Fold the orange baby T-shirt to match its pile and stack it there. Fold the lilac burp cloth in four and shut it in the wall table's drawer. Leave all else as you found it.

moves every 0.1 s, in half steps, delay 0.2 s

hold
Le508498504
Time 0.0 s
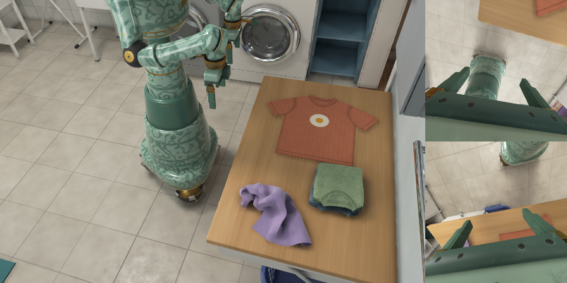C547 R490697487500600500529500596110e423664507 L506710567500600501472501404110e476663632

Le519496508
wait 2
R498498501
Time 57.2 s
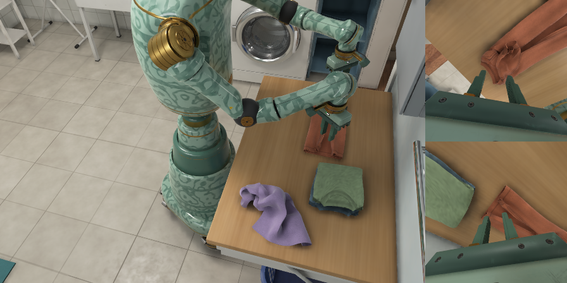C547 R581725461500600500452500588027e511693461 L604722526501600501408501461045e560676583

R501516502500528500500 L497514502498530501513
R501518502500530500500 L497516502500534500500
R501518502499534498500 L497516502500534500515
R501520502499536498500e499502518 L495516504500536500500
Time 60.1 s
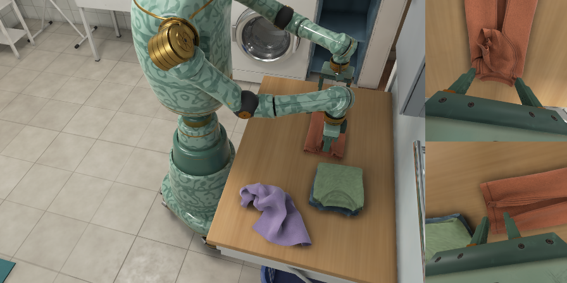C547 R583738462500600500528500596033e511693470 L602736528499600500409499542087e556681584

L500512500499500498497
L498512501499500498496
L498510501
L500510500502500499503
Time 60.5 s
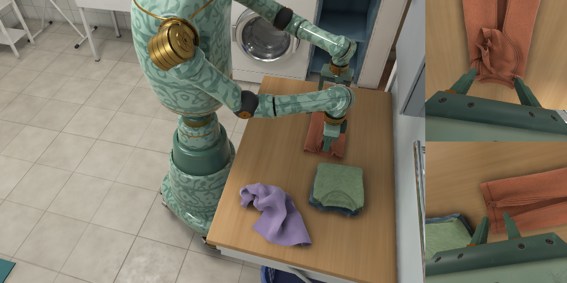C547 R583738462500600500528500596033e511693470 L602739528500600499409500542083e556682584

L499510498
L499510498
L498512501
L500512503
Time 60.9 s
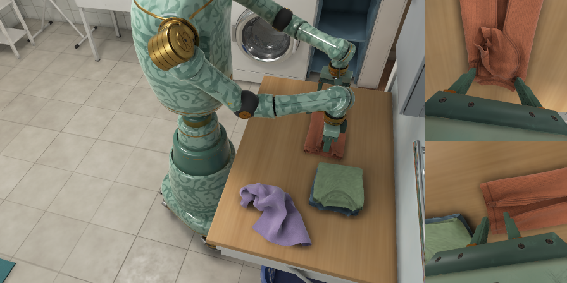C547 R583738462500600500528500596033e511693470 L602741528500600500409500542086e555683583

L500510500
L499510498
L499512498
L498512501
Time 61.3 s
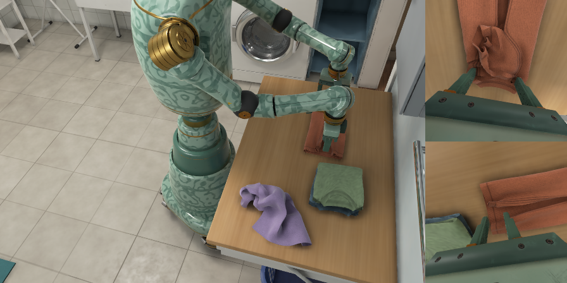C547 R583738462500600500528500596033e511693470 L602744528500600500409500542086e555684582

L498510501
L498510501
R500498500 L500512500
L498512501
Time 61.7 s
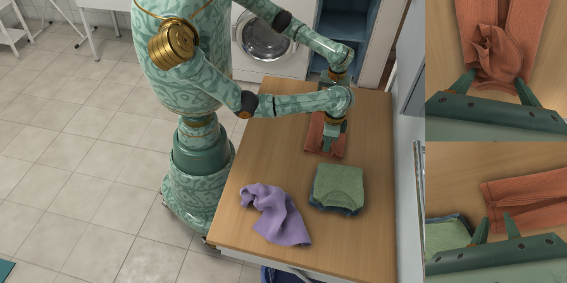C547 R583738462500600500528500596033e511693470 L602745528500600500409500542086e554684582

R500500500 L500500500
hold
hold
hold
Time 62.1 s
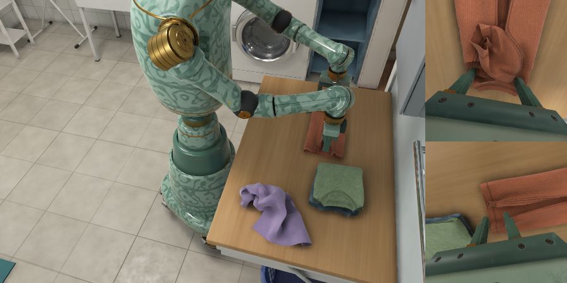C547 R583738462500600500528500596033e511693470 L602745528500600500409500542086e554684582

L498502501
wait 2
L498490501500496500500
R500500500 L498476501500494500500
L498464501500492500500
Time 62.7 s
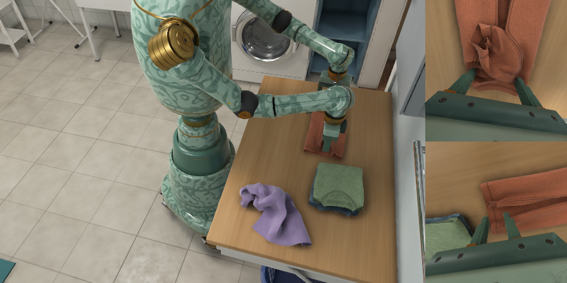C547 R583738462500600500528500596033e511693470 L602745528500600500409500541086e554684582

R498500501 L498460501500490500500
R498502501 L500466503500488500500
L500474503500488500500
L500482500498484501500
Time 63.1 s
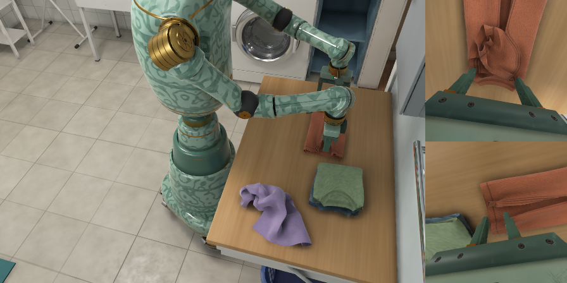C547 R583739462500600500528500596033e511693470 L602738528500600500406500535086e556682584

R500500500 L500488500500480503493
R500502500 L500494503501474502500
L498496504500472500493
R498502501 L498496504500470500500
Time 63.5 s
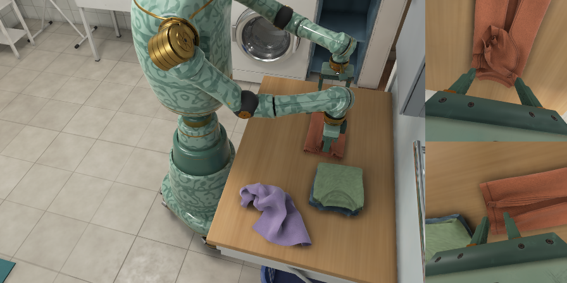C547 R583739462500600500528500596033e511693470 L602735528500600500403500523079e556681585

L498494504500468500493
R498502501 L498494504500466500500
R500502500 L496496505500464500492
L498496507500464500500
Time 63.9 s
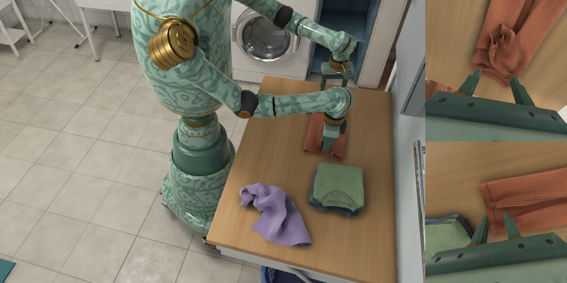C547 R583740462500600500528500596033e511693470 L602734529500600500400500500065e556681586

R498502501 L498496507501462502493
R498502501 L498496504501462502500
R498502501 L498498504500462500492
R500502500 L498498507500460500500
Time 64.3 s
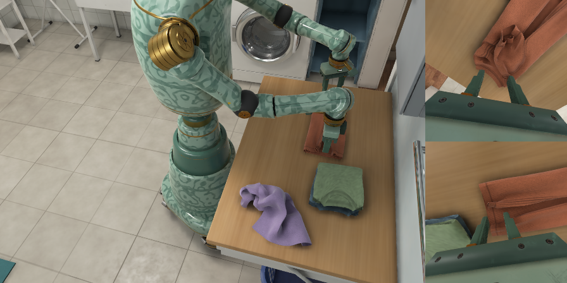C547 R583740462500600500528500596033e511693470 L601733530500600500404500473050e556681587

L498498507500460500493
R500502500 L499498506500460500500
L498498504500462500493
R498502501 L498500504500462500500
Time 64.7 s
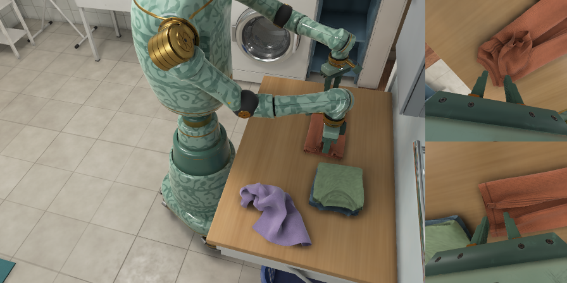C547 R583741462500600500528500596033e511693470 L601733531500600500416500446035e556681588

R498502501 L498502504500464500496
R497502500 L499504506500464500500
R497502500 L498504504500466500500
R500502500 L498504504500468500500
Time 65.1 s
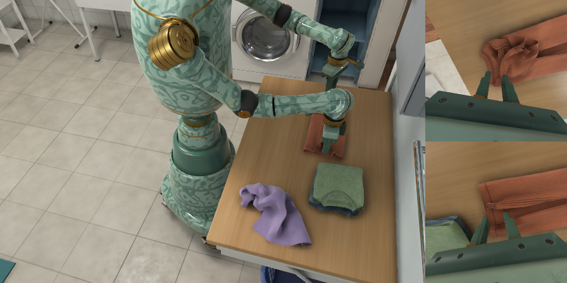C547 R583741462500600500528500596033e511693471 L601733532500600500434500425024e556682589

R500502500 L498506504500470500500
L500508503500472500500
R498502501 L498508501500474500500
L497508500498476501500
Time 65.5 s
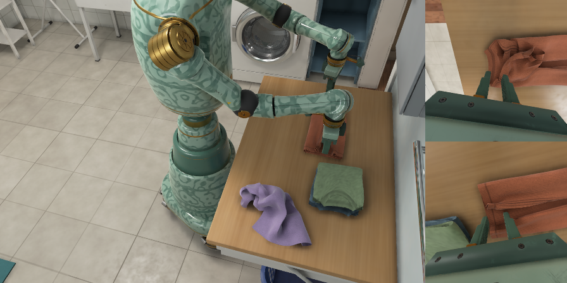C547 R583742462500600500528500596033e511693471 L601735533500600500453500412024e555682589

R498502501 L498508501498476501500
R499502498499500498500 L498512501500482500500
L500518500
R500500500 L499524498500498500500
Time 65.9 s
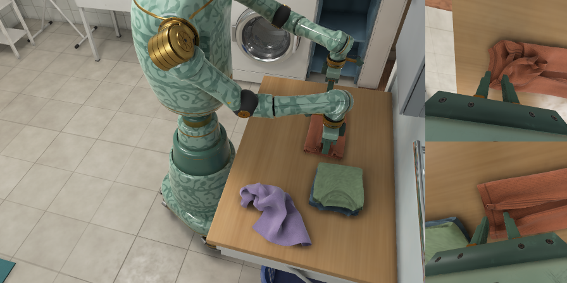C547 R583742462500600500528500596033e511693471 L601737534500600499470499405024e555683589

L500530500
L498524501
L498510501
hold
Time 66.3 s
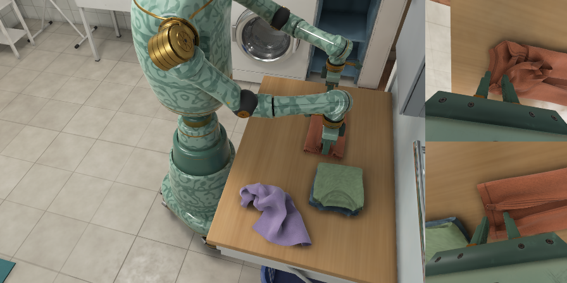C547 R583743462500600500528500596033e510693471 L601742533499600500472499404024e553685588

hold
hold
R498504501 L500502500
R500506500 L500506500
R500510500 L502510499502500499500
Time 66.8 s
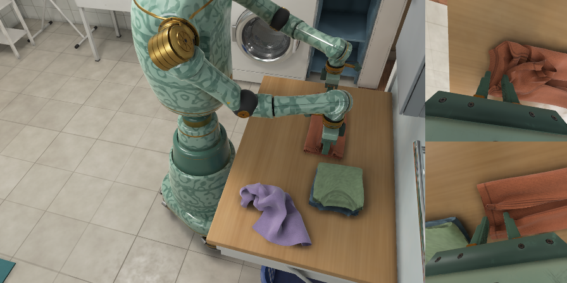C547 R583743462500600500528500596033e510693471 L601743533500600499471499404024e553685588

R501510502 L502510499
R501510502 L502508499
R501506502 L502506499
R500502500501500502497 L500504500
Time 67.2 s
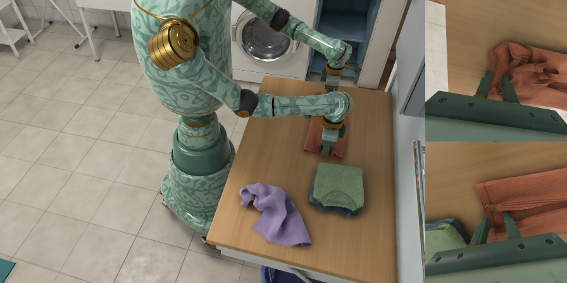C547 R583745462500600500528500596033e511693472 L601745533500600500472500404024e553685587

R500500500501500502508
hold
hold
hold
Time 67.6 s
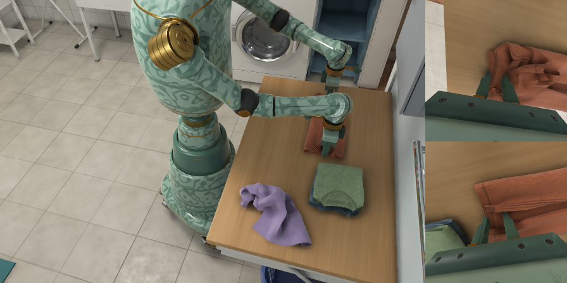C547 R583746462499600500528500596031e511693472 L601746533500600500471500404024e553685587

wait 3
R500502500
hold
hold
L500502500
R500502500
R500504500 L500504500
hold
R500504500500500500495 L498504501500500500496
R500506500 L500504500
R500506503500500500493 L499506498500500500495
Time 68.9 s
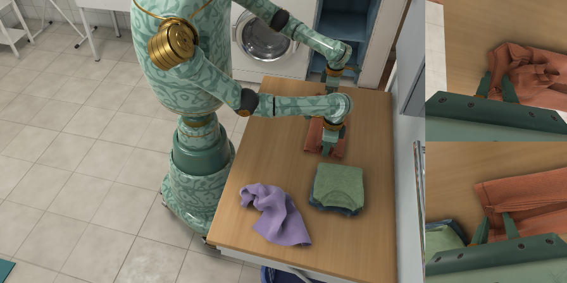C547 R583746462499600500528500596026e511692472 L601746533500600500471500404021e553685587

R501504504
R501506507500500500496 L499504498503498500496
R501506507
R501504507500500500493 L499506498501500502497
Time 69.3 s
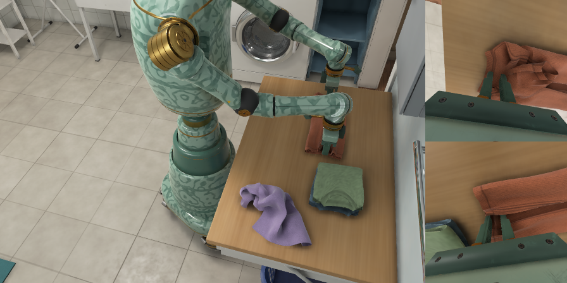C547 R584746463500600500528500596016e512692472 L601746532500600500472500404012e553685586

L498506497500500500500
R501506504
R501506504501500502497 L498506497
R501504507501500502495 L498506497501500502492
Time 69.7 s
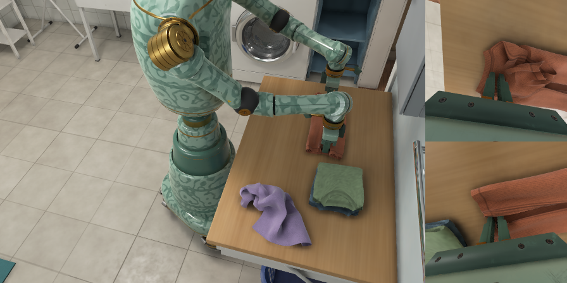C547 R584746464500600500528501596009e512692473 L601746532501600500472500404007e553686586

R501504507 L498504497
L498506497
R501506504
hold
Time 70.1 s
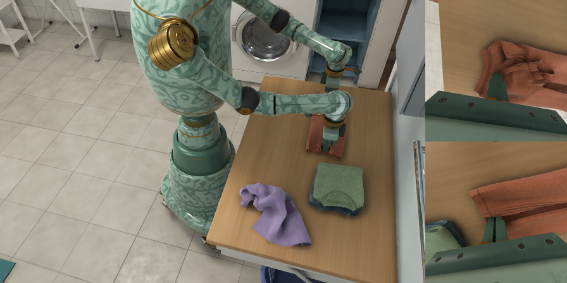C547 R584746465499600500528500596002e512692473 L601746531500600500472500404000e553685585

L499504498
L499504498500500500500
R498504501
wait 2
L500498500
L500494503498500501510
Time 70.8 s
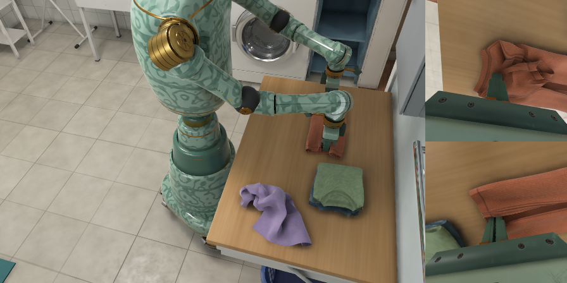C547 R584746465499600500528500596002e512692473 L601746531501600500472500404000e553685585

L501492504498500501506
L502490506498500501509
L504490505497500502500
L506494505496500501508
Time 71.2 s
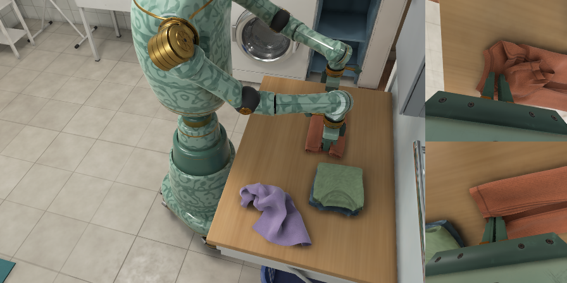C547 R584746465499600500528500596002e512692473 L601745531500600499472499404004e553685586

L508498504496500501500
L510500503496500501505
L511502501496500501500
L511502501497500502500
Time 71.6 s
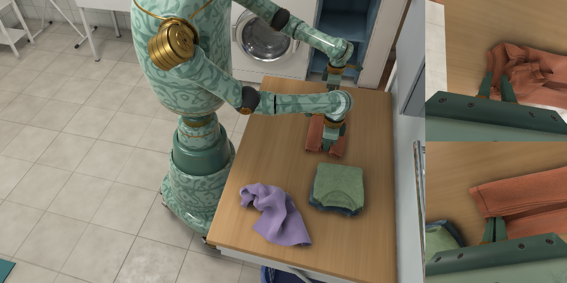C547 R584746465499600500528500596002e512692473 L602744532499600496472496404024e554685587

hold
L503500500
L500500500
hold
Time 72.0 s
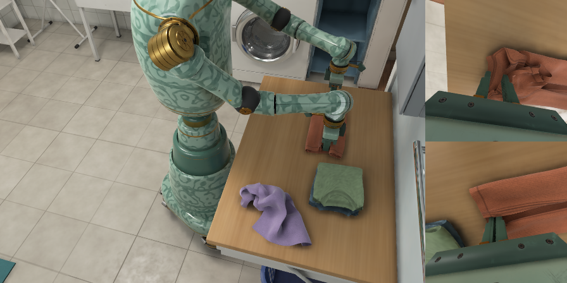C547 R584746465499600500528500596002e512692473 L604744533498600495472494404024e554684586

L500500500
L502502503497500500500
L505504506
L506504505497500500500
L505504504
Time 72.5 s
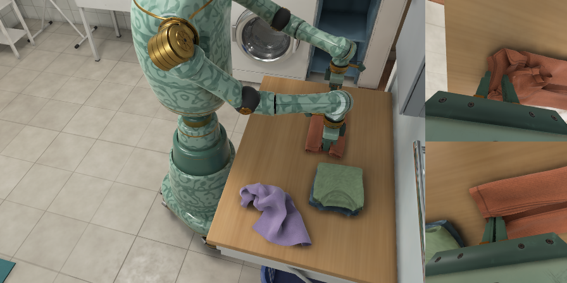C547 R584746465499600500528500596002e512692473 L605744533498600493472493404024e554684587

L501504502
L500506500497500500500
L499506496
L499506496500500500500
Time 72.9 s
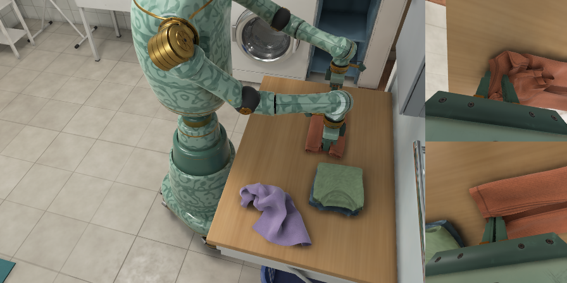C547 R584746465499600500528500596002e512692473 L605745534498600492472492404024e554684587

hold
hold
hold
L499502498
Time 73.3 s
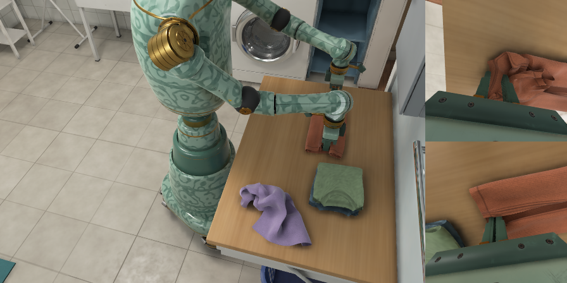C547 R584746465499600500528500596002e512692473 L605746533498600492472492404024e554685586

L499504498
L499506498
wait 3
L499508498500500500494
L499506498
L498506497498500501490
L498506497498500501490
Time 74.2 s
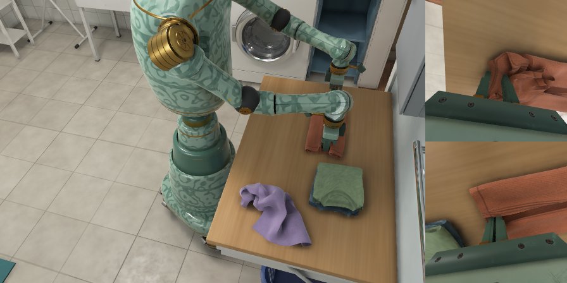C547 R584746465500600500528500596002e512692473 L605746533498600493472493404025e554685586

L498506497498500501490
L498506497
L498506497500502500492
L496506495500502500492
hold
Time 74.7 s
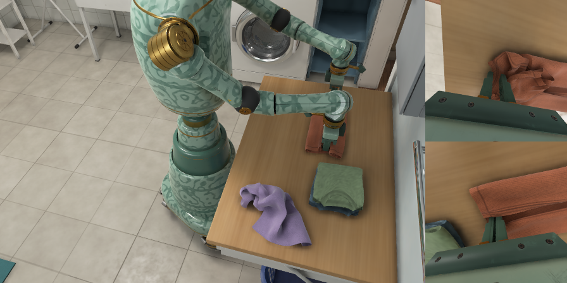C547 R584746465499600500528500596002e512692473 L605746533498600492472492404015e554685586

L499506496
L499506496498500501495
hold
L498506497
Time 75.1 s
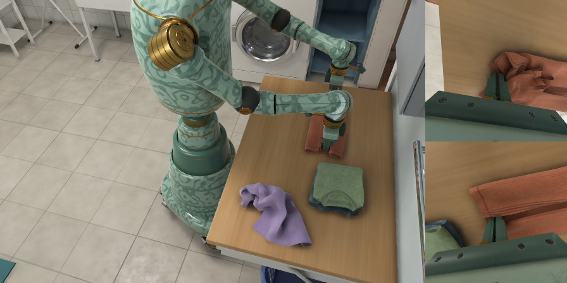C547 R584746465499600500528500596002e512692473 L605746532498600492471492405004e554685585

hold
hold
hold
hold
hold
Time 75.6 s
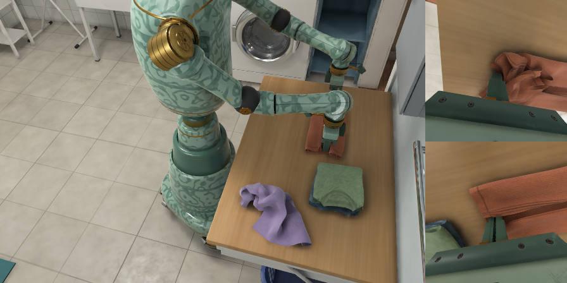C547 R584746465499600500528500596002e512692473 L605746532498600492471492405000e554685585

hold
L498506497504500499500
L499504498506498498500
L497504500507498499500
L497504500509500498500
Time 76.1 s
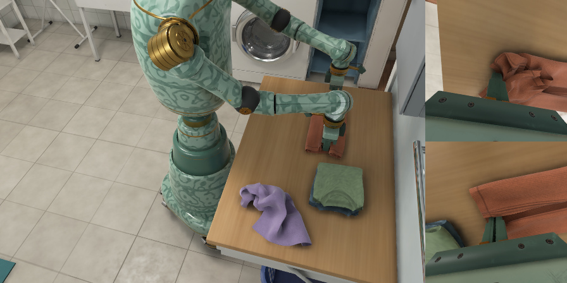C547 R584746465499600500528500596002e512692473 L605746531499600494471494404000e554685584

L498504501509500498500
L500502500509500498500
L500504500507500499500
L500504503506500498500
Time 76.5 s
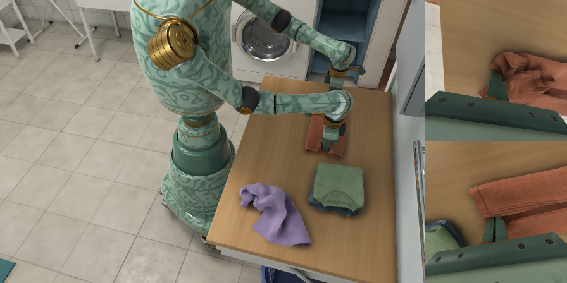C547 R584746465499600500528500596002e512692473 L605746531500600499472500404000e554684582

L499502508
L502504516
L504504522
L504504525
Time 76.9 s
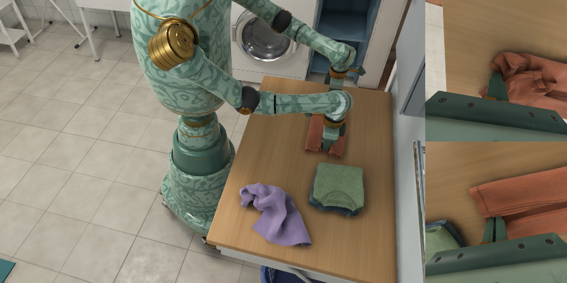C547 R584746465499600500528500596002e512692473 L605746532501600503472503404000e554684583

hold
L501504507
hold
hold
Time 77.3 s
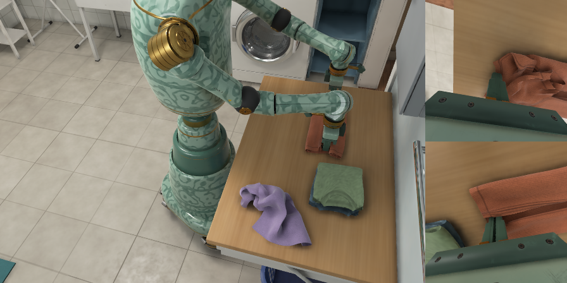C547 R584746465499600500528500596002e512692473 L605746536501600503472503404000e554684585

L500490503501508502500
L501482504501516502500
L504476505498520501500
L501478504498522501500
L500482503498522501500
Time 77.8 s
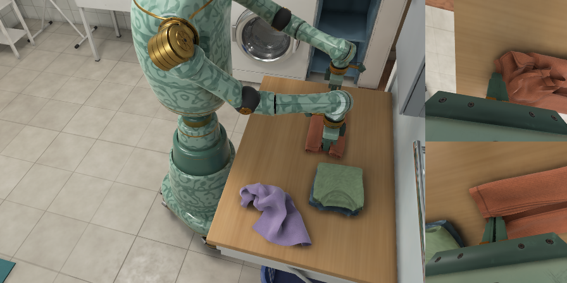C547 R584746465499600500528500596002e512692473 L606744536501600503465503407000e555683586

L500488500501524502500
L500492500501528502500
L499492498500530500500
L497492500498532501500
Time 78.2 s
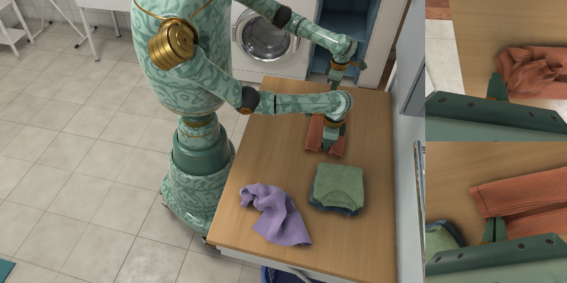C547 R584746465499600500528500596002e512692473 L606741537500600502449502414000e556682587

L497494500498534501510
L499494498498536501508
L499494498500538500503
L497494500500540500500
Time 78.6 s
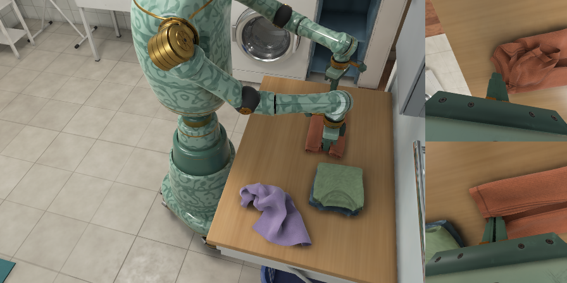C547 R584746465499600500528500596002e512692473 L605739537500600501430501429010e556682588

L496496498498542501509
L496496498498540501500
L498498497500540500505
L499500498500540500500
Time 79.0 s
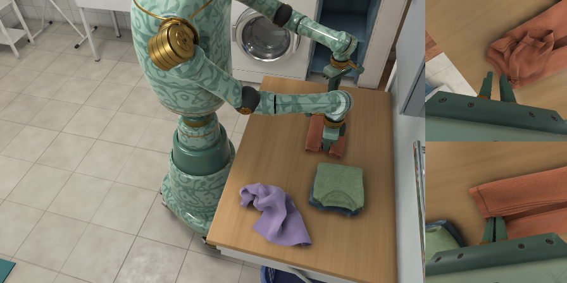C547 R584746465499600500528500596002e512692473 L605738536500600501412500453016e556681589

L499502498500538500505
L497504500500538500500
L496506498500536500504
L496506498500532500500
